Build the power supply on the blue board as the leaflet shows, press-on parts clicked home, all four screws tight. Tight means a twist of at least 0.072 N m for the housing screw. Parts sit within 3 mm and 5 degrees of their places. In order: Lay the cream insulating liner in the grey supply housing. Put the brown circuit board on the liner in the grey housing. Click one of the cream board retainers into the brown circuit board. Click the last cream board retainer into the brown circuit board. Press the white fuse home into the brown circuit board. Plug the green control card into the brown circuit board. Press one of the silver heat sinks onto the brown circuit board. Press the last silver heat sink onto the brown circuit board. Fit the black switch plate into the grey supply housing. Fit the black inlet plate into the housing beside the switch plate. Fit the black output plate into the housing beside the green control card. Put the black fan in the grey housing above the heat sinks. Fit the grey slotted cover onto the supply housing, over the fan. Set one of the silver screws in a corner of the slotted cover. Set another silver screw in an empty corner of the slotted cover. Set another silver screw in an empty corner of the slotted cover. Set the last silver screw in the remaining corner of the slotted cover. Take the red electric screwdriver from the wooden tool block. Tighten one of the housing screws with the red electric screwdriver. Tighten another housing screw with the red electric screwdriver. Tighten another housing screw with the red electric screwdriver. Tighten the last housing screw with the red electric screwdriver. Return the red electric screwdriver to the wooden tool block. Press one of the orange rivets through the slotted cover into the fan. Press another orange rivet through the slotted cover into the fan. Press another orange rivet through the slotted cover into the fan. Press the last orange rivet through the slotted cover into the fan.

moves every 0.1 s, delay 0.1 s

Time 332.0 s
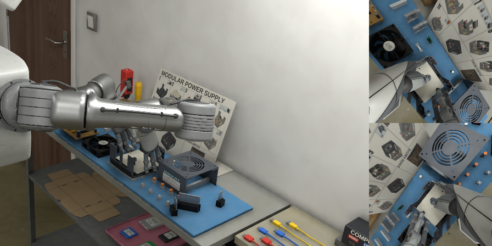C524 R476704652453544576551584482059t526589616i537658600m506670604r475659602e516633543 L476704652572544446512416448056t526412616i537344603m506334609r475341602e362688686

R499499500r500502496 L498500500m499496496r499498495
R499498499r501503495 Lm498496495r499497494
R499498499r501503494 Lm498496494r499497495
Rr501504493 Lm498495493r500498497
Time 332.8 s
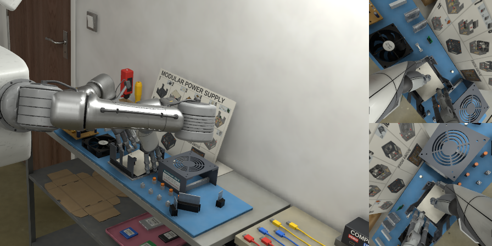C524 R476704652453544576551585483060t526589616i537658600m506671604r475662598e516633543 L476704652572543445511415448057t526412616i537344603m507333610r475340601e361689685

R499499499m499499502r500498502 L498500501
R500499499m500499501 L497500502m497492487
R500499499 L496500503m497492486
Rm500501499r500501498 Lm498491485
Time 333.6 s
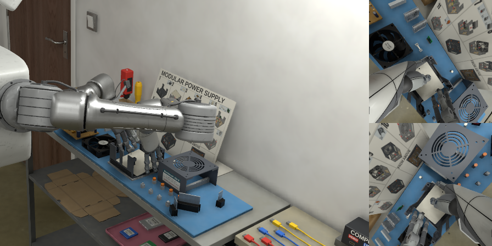C524 R476704651453544576551585483060t526589616i537658600m506671604r475658603e516633542 L476703652572542445510415449057t526412616i537344603m506333609r475340600e360689686

Rr500503494
R498500501r500503494 Lm498491483
R497500503r500502497 Lm498490485
Rr500501499 Lm498489484
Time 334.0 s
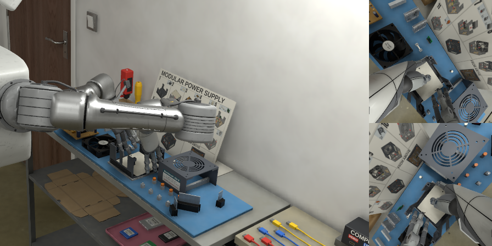C524 R476704652452544576551585483059t526589616i537658600m506670605r475659601e516633542 L476703652572542445510415449057t526412616i537344603m506333605r475340600e360689686

hold
Rr500501498 Lm498489485
R498500500r500500499
R498499500 L496500503m498489486
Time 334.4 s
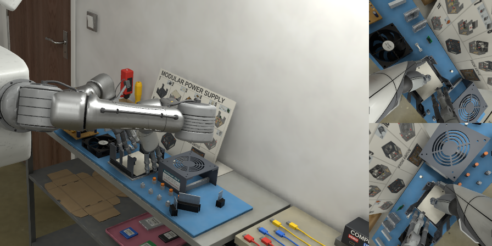C524 R476704652453544577551585483059t526589616i537658600m506670605r475659601e516634543 L476703652572542445510415449057t526412616i537344603m506332605r475340600e360689686

R498492500 L496494503m498491488
R498482501 L496485503
R498471501 L497471501m500502503
R499463499e502478497 L499462499m502506510
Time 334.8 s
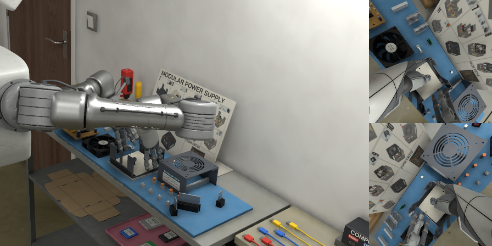C524 R476699652453544576551585483059t526589616i537658600m506669605r476657604e516632543 L475699653572543445512415449062t526412616i537344602m504324594r475340600e361687687

R499460499r499503496e501476497 L500460498m502506510e511489507
R499461499 L500461498m501504506e514478511
R498474500 L500474499
R499490499r500501499 L499489500
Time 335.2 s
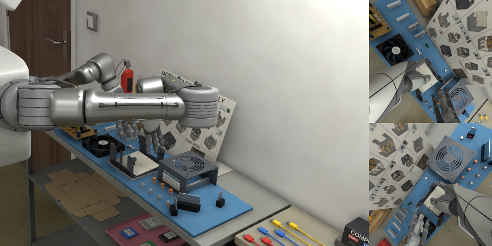C524 R476683652453544577551585483059t526589616i537658600m506669605r475659601e517622541 L475683653572543446512415448058t526412616i537344602m506330605r475340600e366680690

R499498500 L499498500
hold
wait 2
R499499498
R500499498 L498500500
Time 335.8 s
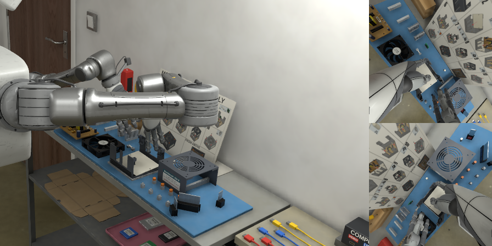C524 R476683652453544576551585483059t526589616i537658600m506669605r475660601e517621541 L475683653572543445512415448058t526412616i537343602m506330605r475340600e367678691

hold
hold
hold
R499514498 L499514499
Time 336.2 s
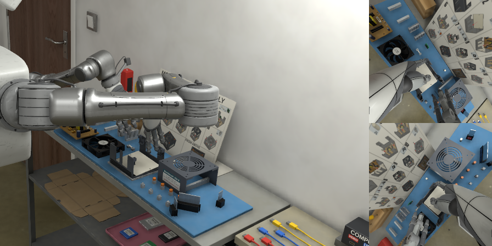C524 R476682652453544577551585483059t526589616i537658600m506669605r475660601e517621540 L474683653572543445512415448058t526412616i537343602m506330605r475340600e367678691

R498529498501501500500 L499528498500501500500
R499535498 L499534498
R499531498 L499531499501501500500
R499527498500501500500 L498527499
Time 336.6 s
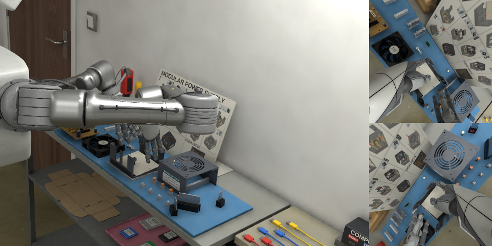C524 R476694652453543577550585484059t526589616i537658600m506669605r475660601e517627541 L474694653571543445511415448058t526412616i537343602m506330605r475340600e364683689

R498522498 L498522499
R499516498 L499516499
R499511499 L499511499
R498506500 L499505500
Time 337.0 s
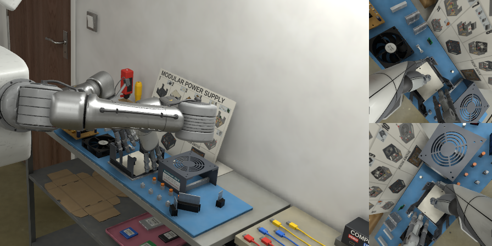C524 R476702651453543578550585483059t526589616i537658600m506669605r475660601e516633541 L474703653571544444511416447058t526412616i537343602m506330605r475340600e361688686

hold
R498499501
R498498501 L499499499
R498498501
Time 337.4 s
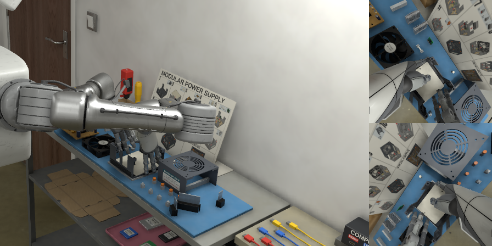C524 R476704652454543578550585483059t526589616i537658600m506669605r475660601e516634542 L474703653571544445511416447058t526412616i537343602m506330605r475340600e360689686

R498499501
R497499501
R497499501
hold
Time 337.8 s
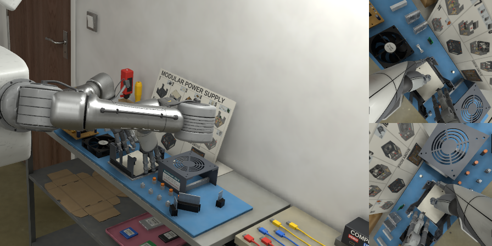C524 R475703652454543578550585483059t526589616i537658600m506669605r475660601e516634543 L474703653571544445511416447058t526412616i537343602m506330605r475340600e360689686

hold
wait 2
L500499499
R500499499
hold
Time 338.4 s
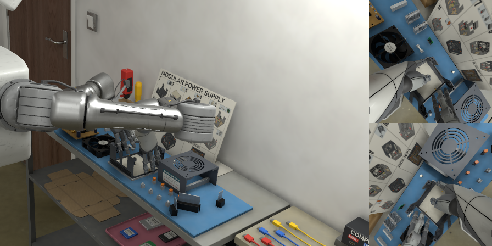C524 R475703653454543578550585483059t526589616i537658600m506669605r475660601e516634543 L474703653571544445511416447058t526412616i537343602m506330605r475340600e360689686

R499499499
L498499500
hold
hold
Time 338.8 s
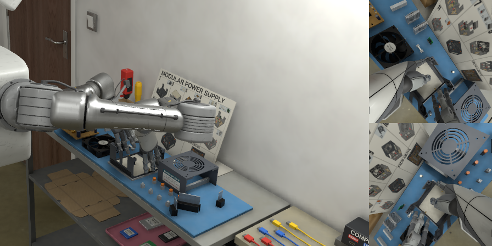C524 R475703652454543578550585483059t526589616i537658600m506669605r475660601e516634543 L474703653571544445511416447058t526412616i537343602m506330605r475340600e360689686

hold
R499491499e500493501 L499491499e503493505
R499481499 L499481500
R500469498 L498469500
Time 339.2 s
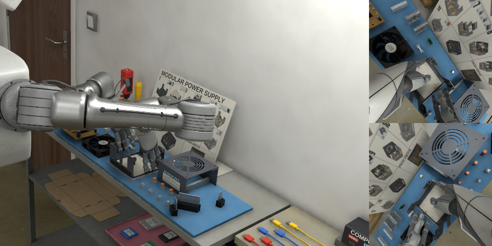C524 R475701652454543578550585483059t526589616i537658600m506669605r475660601e516633543 L474701653571544445511416448058t526412616i537343602m506330605r475340600e360688686

R500463498 L498463500
R500460498 L499459500
R500462499 L499462500
R499475500 L499475500
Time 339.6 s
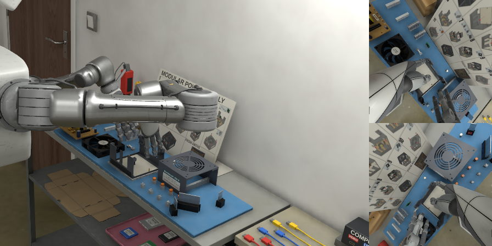C524 R476686652454543578550585483059t526589616i537658600m506669605r475660601e517625541 L474686653571544445511416447058t526412616i537343602m506330605r475340600e364681690

hold
R499498500
hold
hold
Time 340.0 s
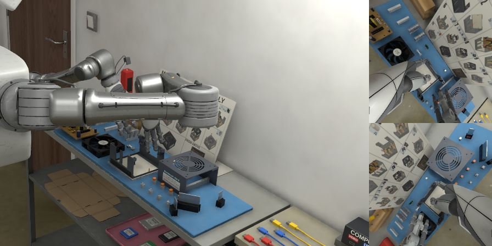C524 R475682652454543578550585483059t526589616i537658600m506669605r475660601e517621540 L474682654571544445511416447058t526412616i537343602m506330605r475340600e367678692

Lt498509506i498504505m500503503r500502502
Lt492537518i495513514m501515515r503526522
L499499499t487566521i491529525m501528522r509580526
Lt486582512i491537525m501548525r513608489
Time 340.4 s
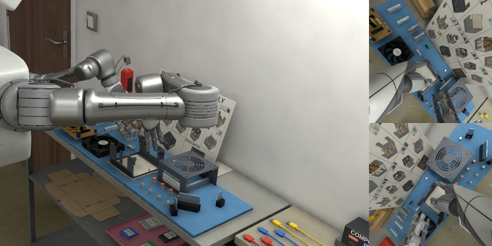C524 R475682652454543578550585483059t526589616i537658600m506669605r475660601e517621540 L474682653571544445511416447069t522432628i533354615m506340615r477355615e366678692

Lm500535515r511585450
Li497515506m500524507r505537447
Lt498516496m500511501
Lr500500492
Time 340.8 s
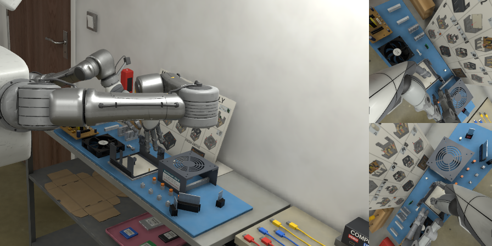C524 R475682652454543578550585483059t526589616i537658600m506669605r475660601e517621540 L474682653571544445511416447100t510503635i525390636m507382635r489457576e366678692

R500500499500499499500 L497500501501501500500t500502499i500498499m500505500
R504502497500494495500 L490502508505506501500t501496500i501500499m500506500
R509504495500488491500 L481505516510510503500t501491500i501503499m500508500
R512505495500485489500 L476506521512513503500t502490500i501505498m500510500
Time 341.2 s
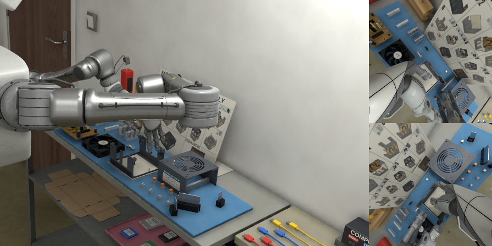C524 R477683651451545575555583486059t526589616i537658600m506669605r475660601e517621540 L471683656567547443509418443096t510505634i525395637m507391635r489456572e365677693

R512506495499485488500 L475507522513514503500t502490500i500504498m500511500
R512506494499485488500e500497498 L476507521513514503500t502490500i500505499m500511500e477482513
R512506494500485488500e500497498 L476507520513513504500t502489500i500507500m500511500
R513506494500485488500 L476506520512513504500t502489500i500510500m500511500
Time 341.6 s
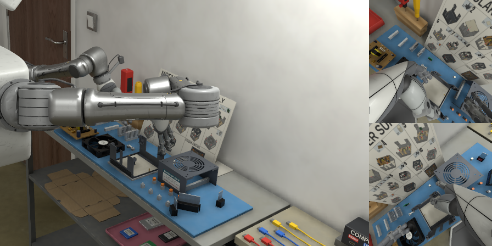C524 R482686648444555562570572499059t526589616i537658600m506669605r475660601e517620538 L461687665554560441499431428073t512492634i526401635m507405635r489456572e355671698

R512506494500484488500 L477506520512514503500t502490500i500511500m500511500
R511506494500484488500 L477507520513514503500t500497500i500511500m500505500
R512506494500485488500 L476507521513513503500t500498500i500505500m500505500
R512506494499485488500 L476507521513513503500t500498500i500505500
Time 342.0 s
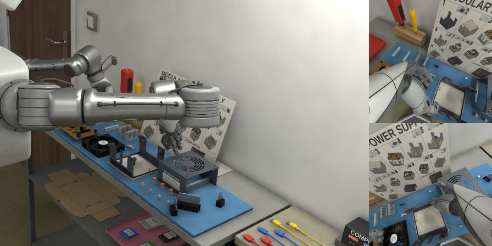C524 R487690646442565548579559516059t526589616i537658600m506669605r475660601e517620536 L451691674540573444486445418051t513483634i526414635m507416635r489456572e345665702

R511505494499485488500 L476507520513513503500t500497500i500501500m500502500r500500499
R511505494500485488500 L476507519513513503500t501488499i499506500m500505499r500500497
R511506494500485488500 L476507519513513504500t500499500i500502500m500500501r501500500
R511506494500485488500 L476507518513514504500t500496500i500504500m500503500r501500500
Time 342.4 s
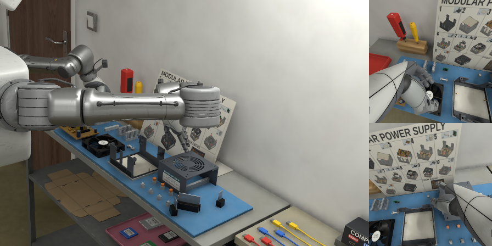C524 R492693643445576535583545533059t526589616i537658600m506669605r475660601e517620534 L441695684527584453471460413040t514476633i525419635m507420635r489456570e335660704

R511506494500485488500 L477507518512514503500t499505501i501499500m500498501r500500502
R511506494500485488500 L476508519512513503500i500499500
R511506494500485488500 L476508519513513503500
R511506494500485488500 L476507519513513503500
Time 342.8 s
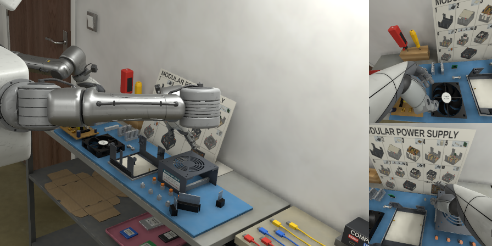C524 R497696640452585522580531551059t526589616i537658600m506669605r475660601e517619533 L431698693515593465456475414044t514479634i526419635m507419636r489456572e325655704

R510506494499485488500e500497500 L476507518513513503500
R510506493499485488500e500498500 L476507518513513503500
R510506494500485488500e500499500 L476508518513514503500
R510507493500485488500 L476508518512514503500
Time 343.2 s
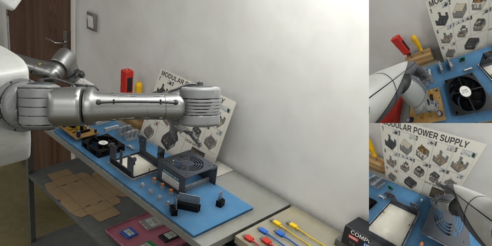C524 R502699637464593512571519568059t526589616i537658600m506669605r475660601e517618533 L422702702506598481440488421045t514480634i525419635m507418636r489456572e315650703

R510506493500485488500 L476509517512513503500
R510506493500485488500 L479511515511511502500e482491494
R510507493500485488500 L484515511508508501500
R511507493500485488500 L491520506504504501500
